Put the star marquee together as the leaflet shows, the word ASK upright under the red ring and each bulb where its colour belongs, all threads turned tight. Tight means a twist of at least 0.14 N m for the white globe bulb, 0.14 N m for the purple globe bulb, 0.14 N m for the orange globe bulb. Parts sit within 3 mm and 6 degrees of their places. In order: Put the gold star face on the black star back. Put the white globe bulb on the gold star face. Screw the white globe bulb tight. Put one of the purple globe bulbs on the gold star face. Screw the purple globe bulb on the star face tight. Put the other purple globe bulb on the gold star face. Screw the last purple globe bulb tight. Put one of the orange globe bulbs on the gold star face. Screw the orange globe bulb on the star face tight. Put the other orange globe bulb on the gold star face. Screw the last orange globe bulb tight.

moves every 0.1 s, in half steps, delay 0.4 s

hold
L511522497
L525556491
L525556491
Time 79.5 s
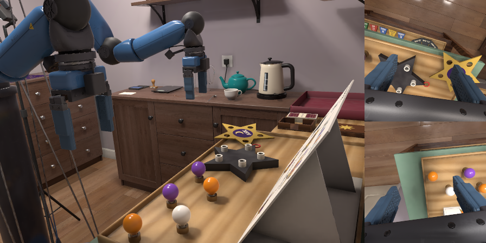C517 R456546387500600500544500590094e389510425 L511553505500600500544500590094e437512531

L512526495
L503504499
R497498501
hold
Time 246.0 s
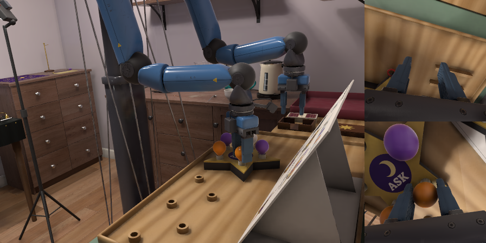C517 R540590452500600500514500401040e466524482 L592574504499600500589500455048e533521557

R500500500500502500500
hold
hold
R499500502500500500521
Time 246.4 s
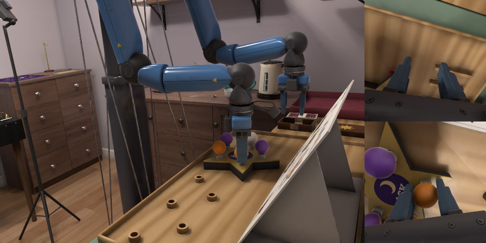C517 R540590452500600500483500402039e466524482 L592574504499600500589500455048e533521557

hold
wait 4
R501494498
R501466498
R499436497500500500534
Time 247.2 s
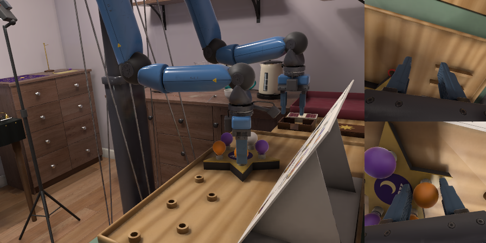C517 R539590452500600500483500402060e466524482 L592574504499600500589500455048e533521557

R495426493
R490426481
R481436459
R474446437
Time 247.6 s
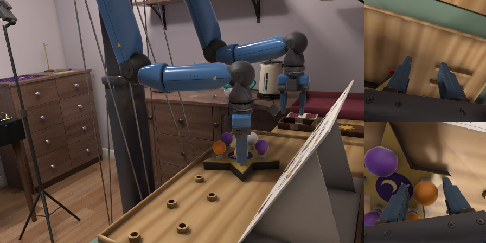C517 R540585452500600500483500402060e465524482 L592574504499600500589500455048e533521557

R470452428
R469458430
R480476456
hold
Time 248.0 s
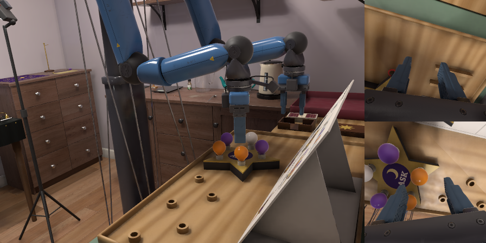C517 R536570445500600500483500402079e466523480 L592574504499600500589500455048e533521557

R499498502
hold
hold
hold
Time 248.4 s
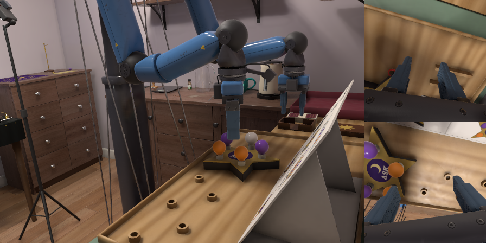C517 R531562433500600501483501402094e467523477 L592574504499600500589500455048e533521557

hold
hold
R500500500
hold
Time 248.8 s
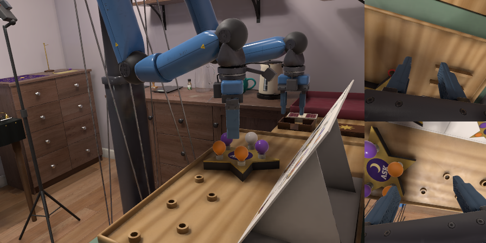C517 R531562434500600500483500402094e467523477 L592574504499600500589500455048e533521557

hold
hold
hold
hold
hold
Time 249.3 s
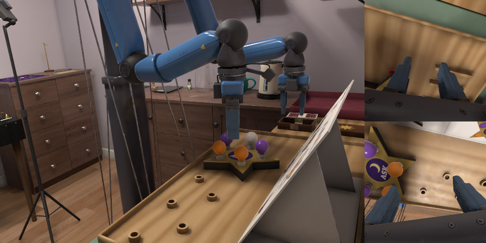C517 R531562434500600500483500402094e467523477 L592574504499600500589500455048e533521557

hold
hold
hold
hold
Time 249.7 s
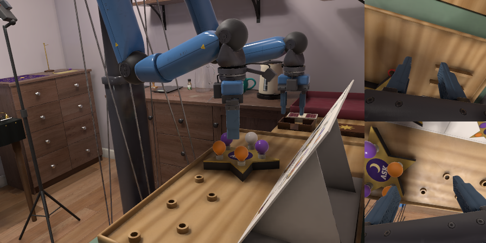C517 R531562434500600500483500402094e467523477 L592574504499600500589500455048e533521557

hold
hold
hold
hold
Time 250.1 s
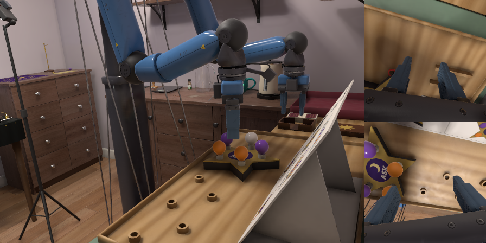C517 R531562434500600500483500402094e467523477 L592574504499600500589500455048e533521557

done
